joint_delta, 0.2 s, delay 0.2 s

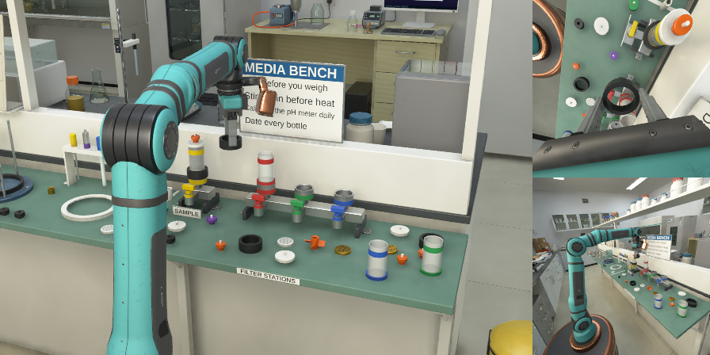R joints -6 5 85 0 89 65, 710 65 242, 0 1 -100, 86 51 0, 59. Camera -781 -561 796, 87 31 -38, 33 -94 -1

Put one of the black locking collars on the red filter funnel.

R569542436498523408490
